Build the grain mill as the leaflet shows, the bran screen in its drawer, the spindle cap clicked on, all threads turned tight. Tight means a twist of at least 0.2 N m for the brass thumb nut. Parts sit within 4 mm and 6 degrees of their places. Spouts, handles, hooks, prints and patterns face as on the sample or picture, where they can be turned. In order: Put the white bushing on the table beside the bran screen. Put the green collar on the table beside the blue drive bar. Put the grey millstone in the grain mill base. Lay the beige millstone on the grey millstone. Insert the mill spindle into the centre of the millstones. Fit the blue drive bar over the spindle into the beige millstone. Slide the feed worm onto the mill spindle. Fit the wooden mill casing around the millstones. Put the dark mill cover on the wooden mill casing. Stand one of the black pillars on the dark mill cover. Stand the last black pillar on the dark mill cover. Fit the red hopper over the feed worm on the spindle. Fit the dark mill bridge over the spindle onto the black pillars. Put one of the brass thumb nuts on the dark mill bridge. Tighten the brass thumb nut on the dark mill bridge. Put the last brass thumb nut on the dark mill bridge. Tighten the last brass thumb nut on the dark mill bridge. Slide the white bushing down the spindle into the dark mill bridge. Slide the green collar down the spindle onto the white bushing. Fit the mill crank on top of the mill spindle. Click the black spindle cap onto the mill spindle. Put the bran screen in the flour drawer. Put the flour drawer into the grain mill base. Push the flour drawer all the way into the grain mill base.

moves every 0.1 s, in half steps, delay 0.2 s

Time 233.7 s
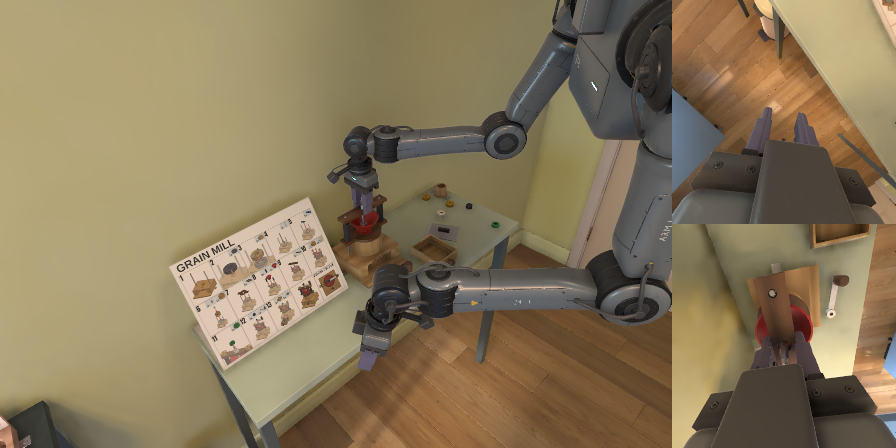C536 R508676507500600500564500423031e596616491 L503686385474597505518500598034e606623367

hold
R500502500
hold
hold
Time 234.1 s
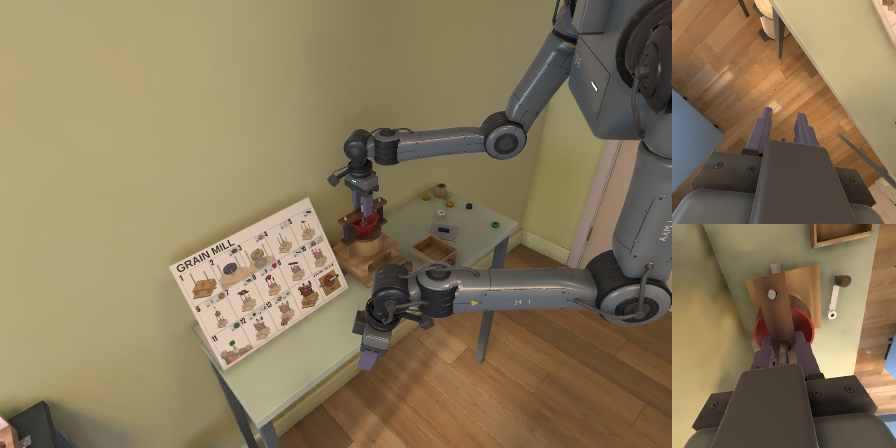C536 R508678507500600500564500423031e596616491 L503686385474597505518500598034e606623367

R500500500500500500515
hold
hold
hold
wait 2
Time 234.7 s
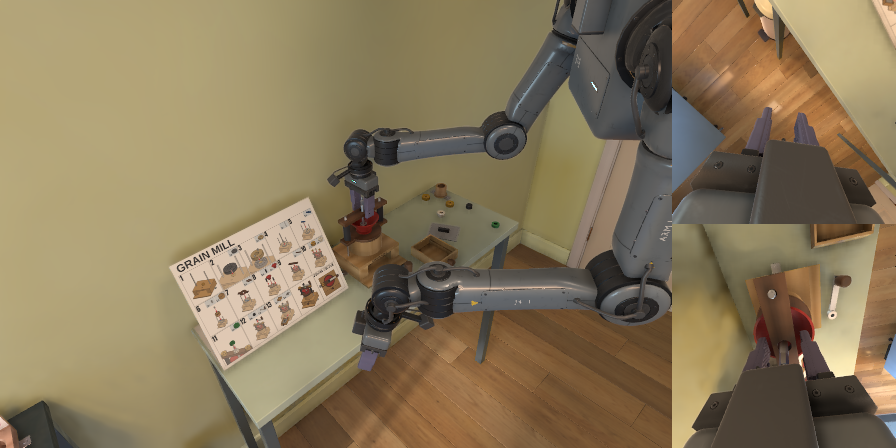C536 R508678507500600500564500423046e596616491 L503686385474597505518500598034e606623367

R500482500
R503466501
R515460515500498500500
R533464532502494499497
R557478551503492496500
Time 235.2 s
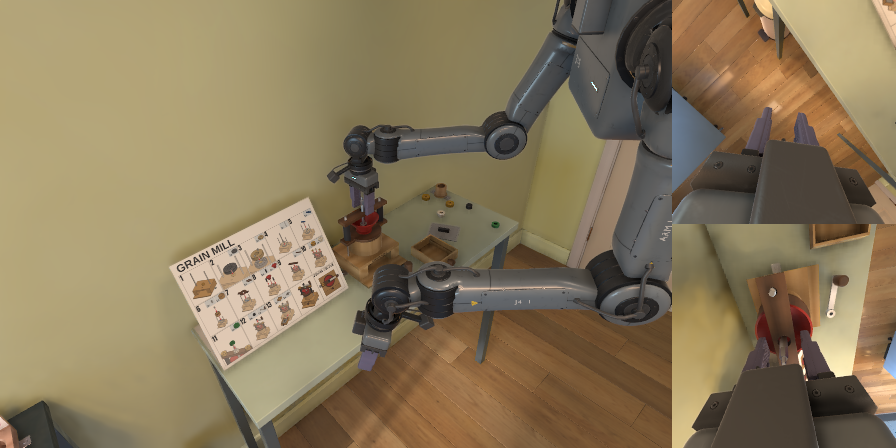C536 R508673507500600500564500423046e598617492 L503686385474597505518500598034e606623367

R572496566503490496500
R578510574505486497500
R578520574505486497500
R575534573504486495500
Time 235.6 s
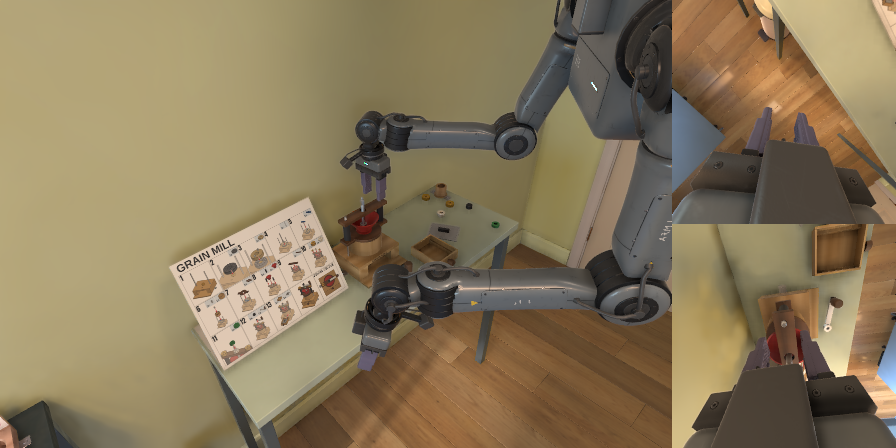C536 R521669520501600502570501428043e610620496 L503686385475597505518500598034e606623367

R570544571506484494500
R567550571507484496500
R567554571505484497500
R566556569504486495500
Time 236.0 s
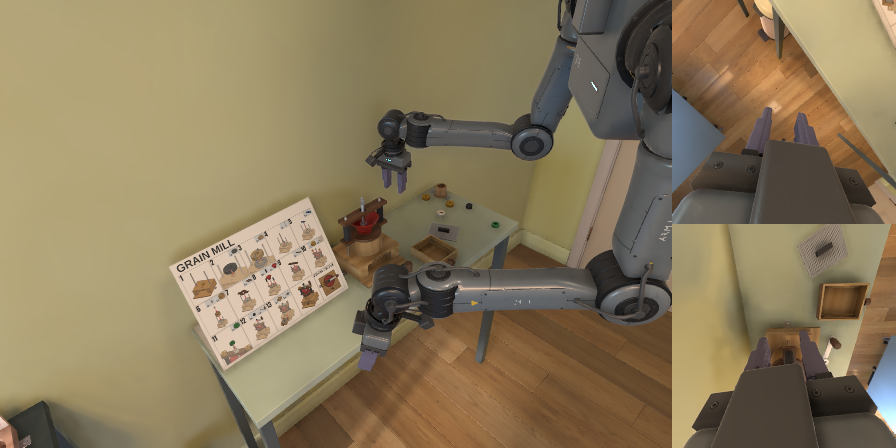C536 R538677536504600507578501437043e621622498 L503686385475597505518500598034e606623367

R565554570504486495500
R564554572505484497500
R562554573507484496500e527496529
R555552577507486496500e519492540
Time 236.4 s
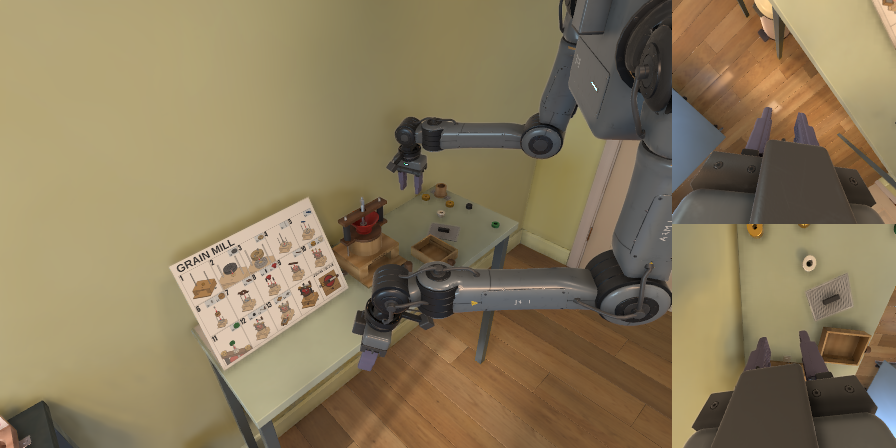C536 R552690552506599511584501447043e627622501 L503686385474597505518500598034e606623367

R546550586505486497500e504490546
R537548591504486498500
R529546593505488497500
R525542589505488497500
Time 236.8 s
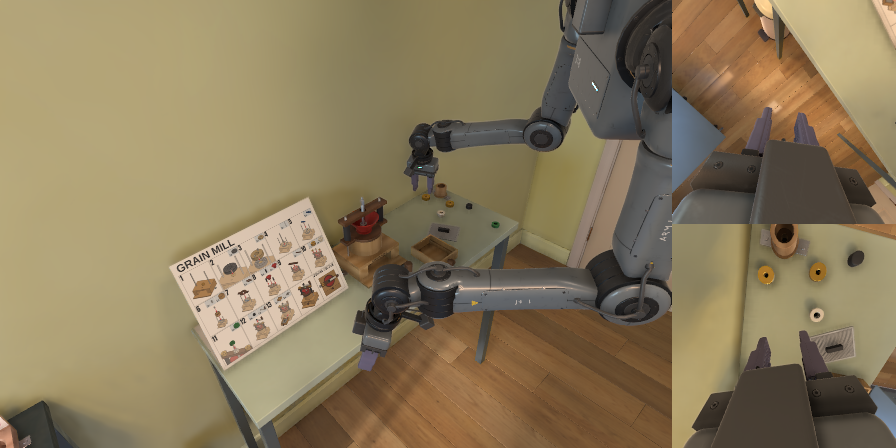C536 R564702570507599515590500457043e628620511 L503686385474597505518500598034e606623367

R520538580504488498500
R514536552
R506530524502496499500
R503518505502498499500
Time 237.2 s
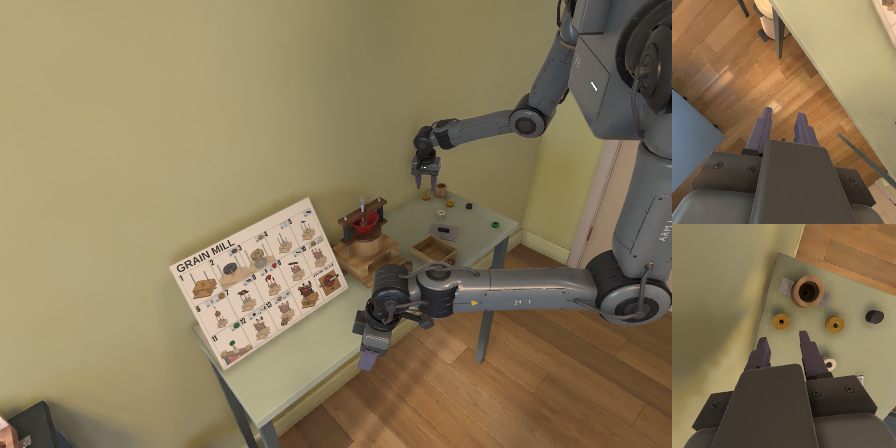C536 R569711588507598519594500465043e621615523 L503686385474597505518500598034e606623367

R501506502
hold
hold
R499510498
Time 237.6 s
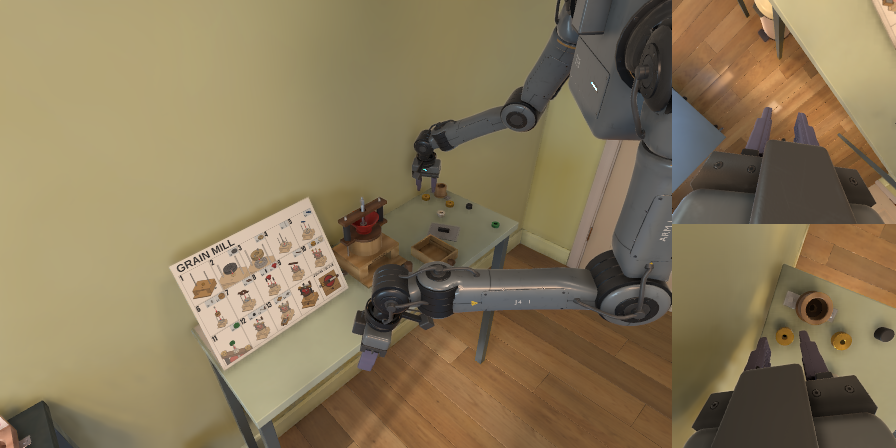C536 R570714590507598519594500466043e620614524 L503686385474597505518500598034e606623367

R499522498
R497528499
R498532501
R498528501
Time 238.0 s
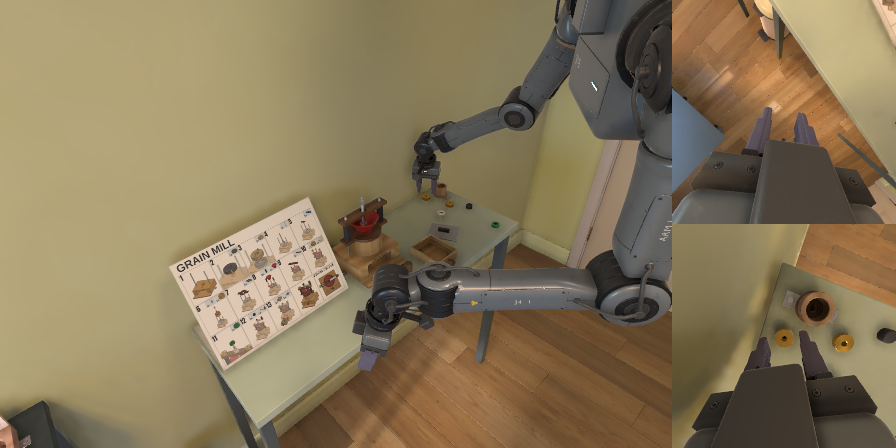C536 R570718590507598519594500466043e616613525 L503686385474597505518500598034e606623367

R500522500
R500512500
hold
hold
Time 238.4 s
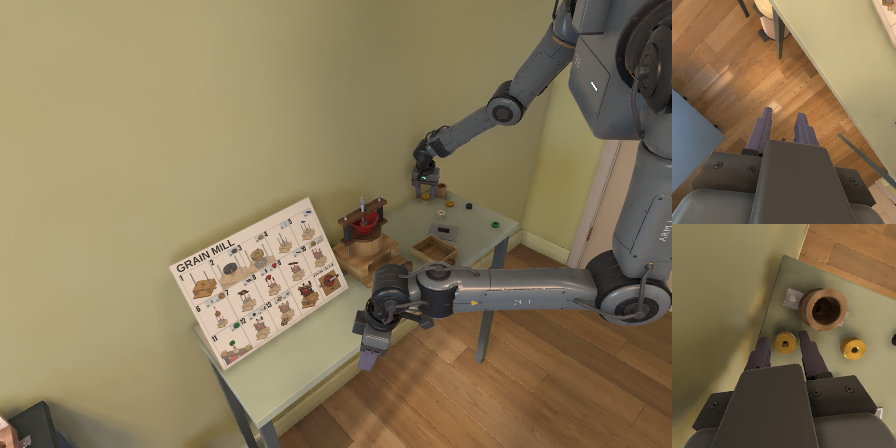C536 R569723590507598519594500466043e609610528 L503686385474597505518500598034e606623367

R500500500500500500475
hold
hold
hold
hold
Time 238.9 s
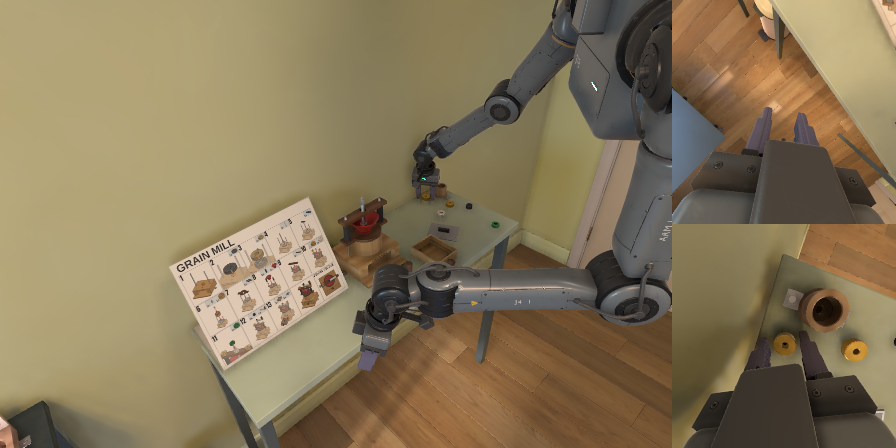C536 R569723590507598520594500466033e609609528 L503686385474597505518500598034e606623367

hold
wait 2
R500482500
R500466496
R505456479501496502500
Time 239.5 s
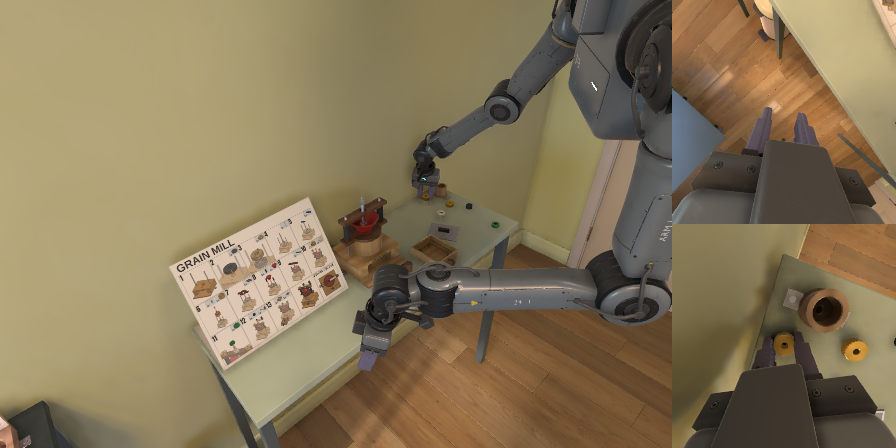C536 R569723590507598519594500466029e612611527 L503686385474597505518500598034e606623367

R505454459504492503500
R509470427504486503500e588528448
R510486404505480504500
R510494395506478503500
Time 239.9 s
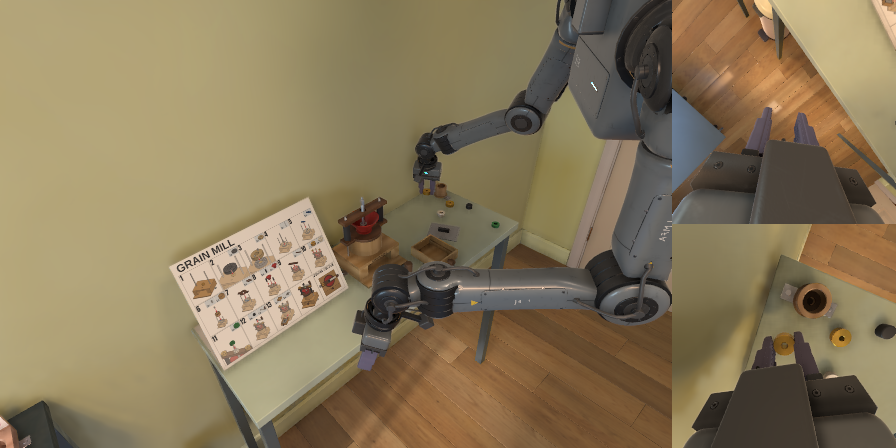C536 R570713583505597522595502470029e629618517 L503686385475597505518500598034e606623367

R506494392506476503500
R493486395506476503500
R480476399506474503500
R461464410503472501500
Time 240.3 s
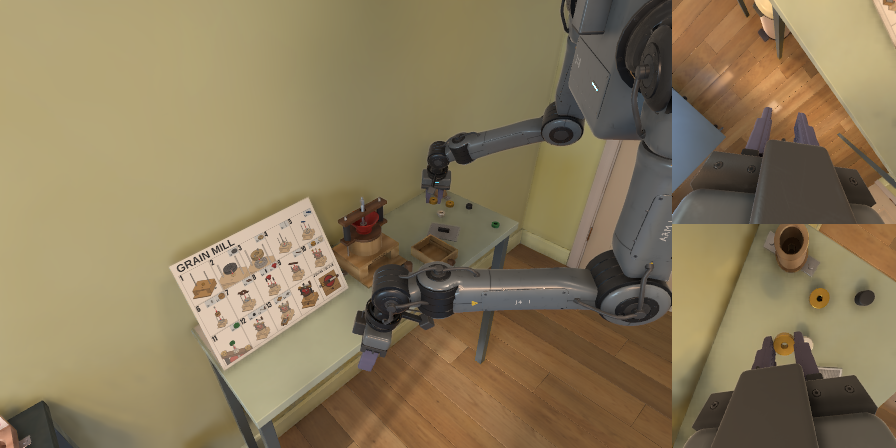C536 R572711560498596527599505487029e647619507 L503686385475597505518500598034e606623367

R448456419502472499500
R436448428501472497500e488498520
R433446434501472497500
R430444438501472497500
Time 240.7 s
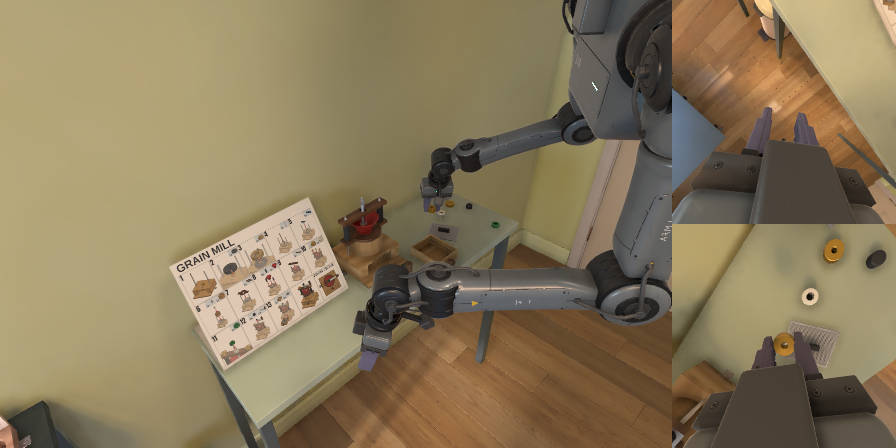C536 R562703540492596528599506508029e649618509 L503686385474597505518500598034e606623367

R431444435501472497500
R430444433502472499500
R431446435502472499500
R431446435501472497500
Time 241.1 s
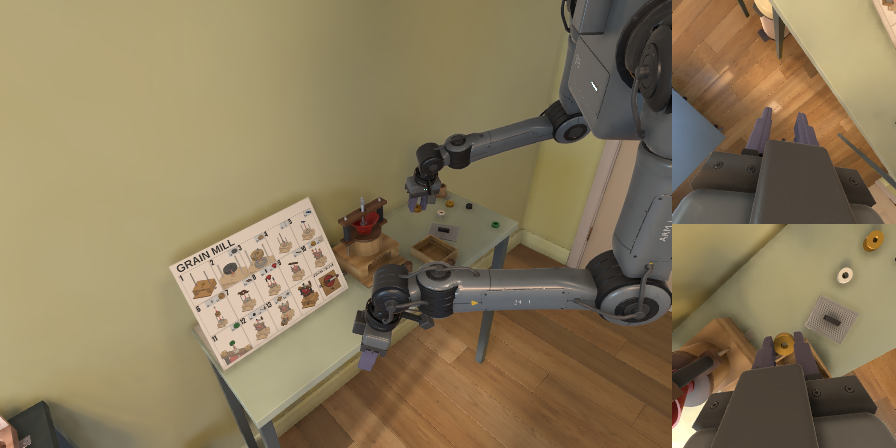C536 R547690526488595527595504530029e641619512 L503686385474597505518500598034e606623367

R430444433501472497500
R430444433501472497500
R431444435502472499500
R431446435502472499500
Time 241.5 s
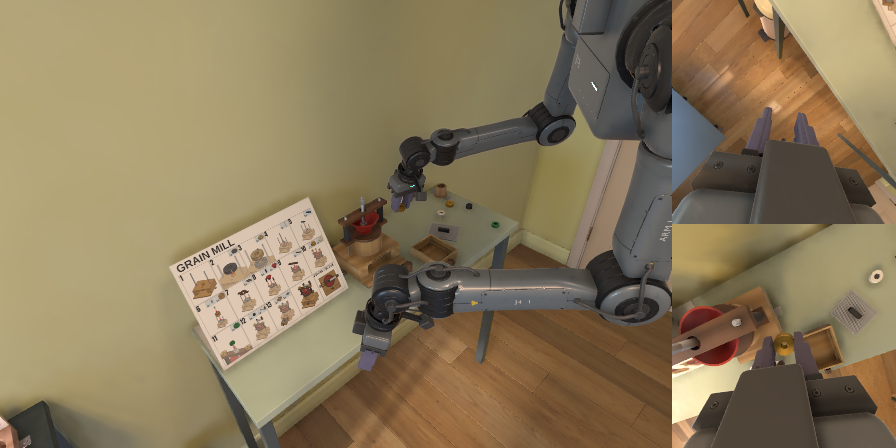C536 R532678511484595525587502550029e628620510 L503686385474597505518500598034e606623367

R428450438501472497500
R415466452497470495500
R403486472494470494500
R406506494492474493500
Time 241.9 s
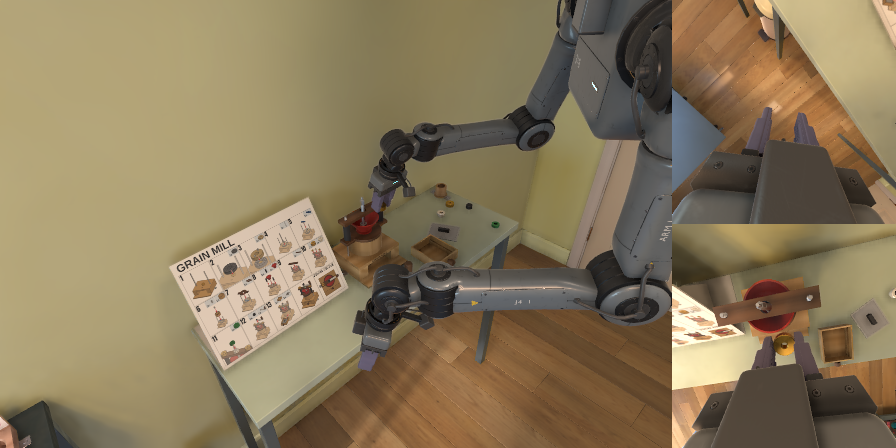C536 R516666497480596522574499568029e612619504 L503686385474597505518500598034e606623367

R418518508492478493500
R444524510495484496500
R470522507496492497500
R490514503
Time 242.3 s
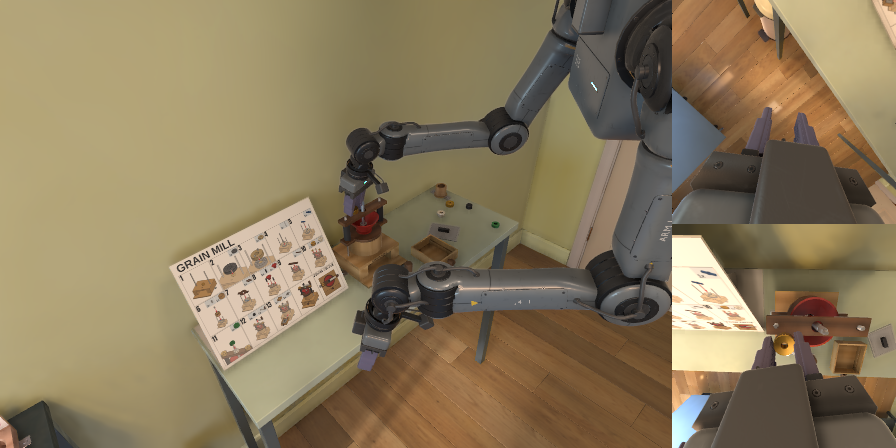C536 R496668496483598513559500580029e594614497 L503686385474597505518500598034e606623367

hold
R499500503
hold
R501500502
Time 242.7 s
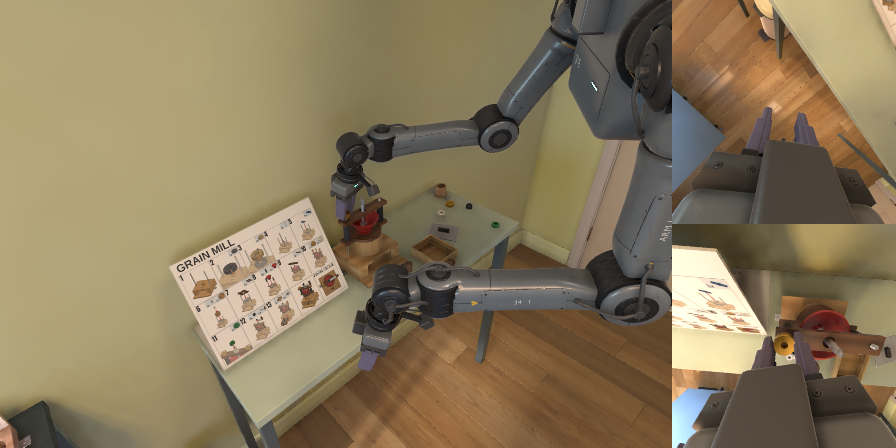C536 R494671496483598512558500582029e593614497 L503686385474597505518500598034e606623367

R501502502
R499504503
R499506503
R500508500
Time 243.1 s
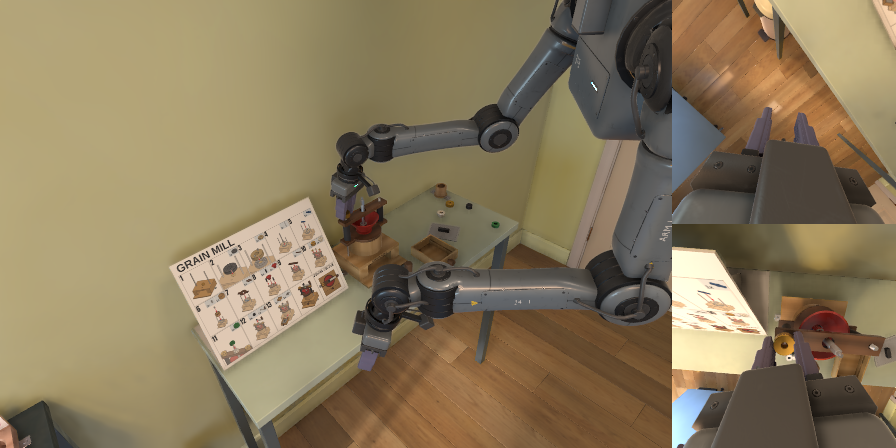C536 R494671496483598512558500582029e593614497 L503686385474597505518500598034e606623367

R500510500
R500508500
hold
hold
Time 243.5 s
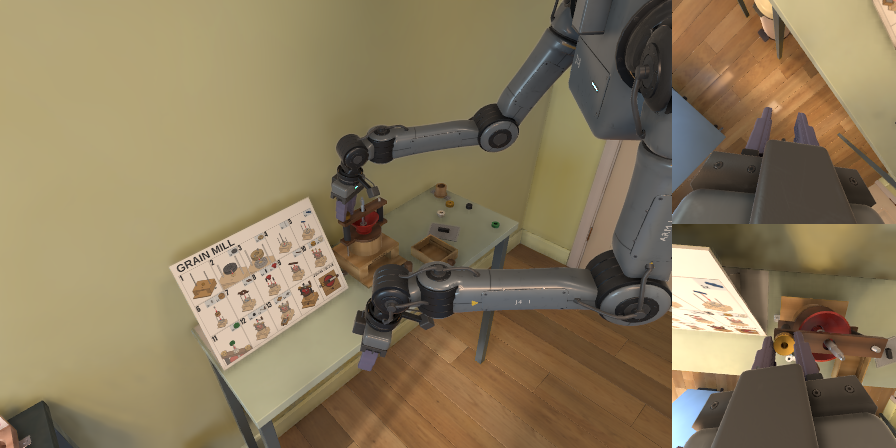C536 R494673496484598512558500582029e593614498 L503686385475597505518500598034e606623367

R499500503501500502510
hold
hold
hold
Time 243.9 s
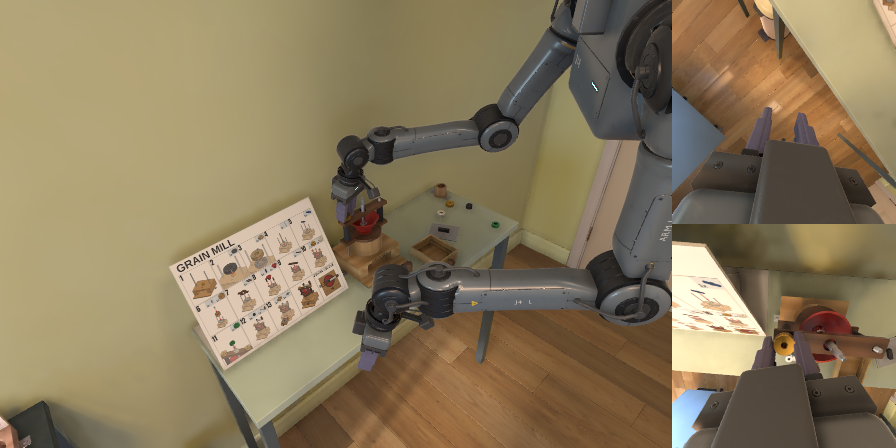C536 R494673496483598512558500582029e593614498 L503686385474597505518500598034e606623367

hold
R499500498
hold
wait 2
R500500500497500495500
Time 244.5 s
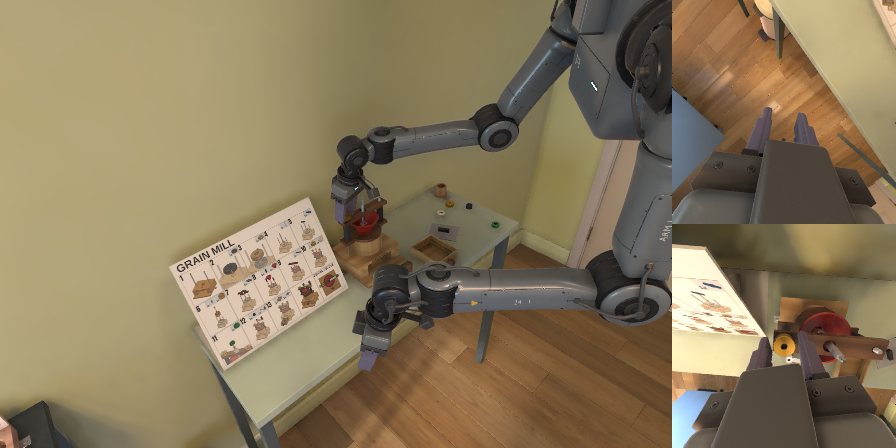C536 R494673497483598512558500582039e593614498 L503686385474597505518500598034e606623367

R502502499493500490500
R501502497489500483500
R503504496486500478500
R501502497488500482500
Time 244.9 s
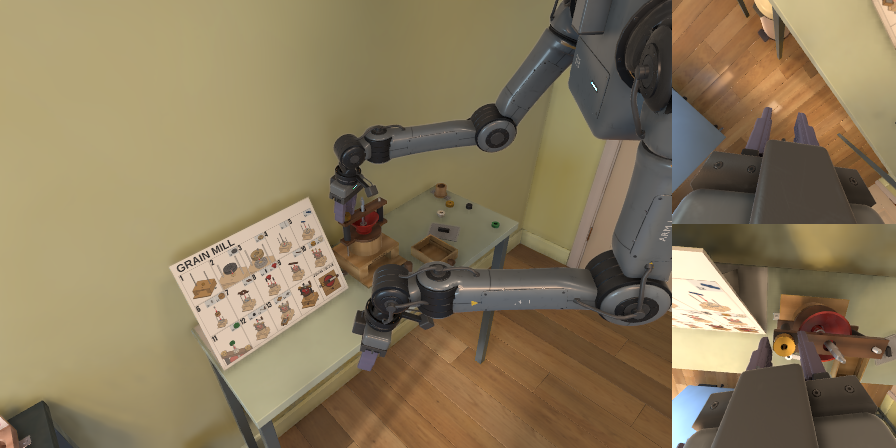C536 R494674497490599507558500582039e589612495 L503686385474597505518500598034e606623367

R502502499492500489500
hold
R502500499499500498500
hold
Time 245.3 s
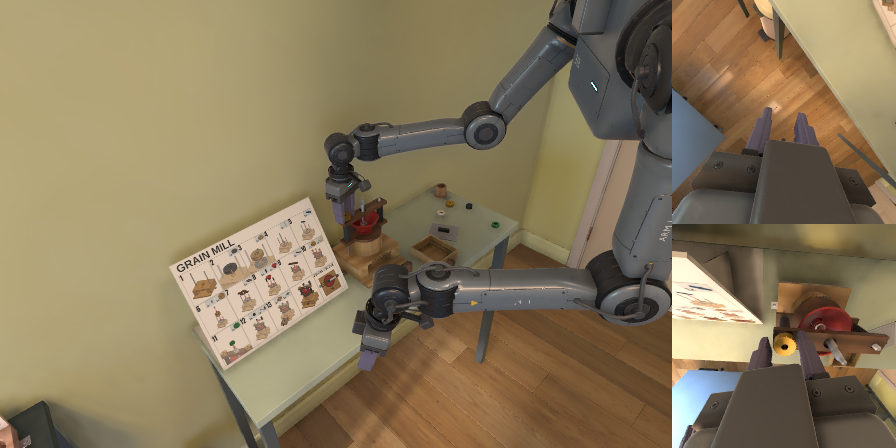C536 R494674496500600500558500582039e584609492 L503686385474597505518500598034e606623367

R500500500500500500480
hold
hold
hold
hold
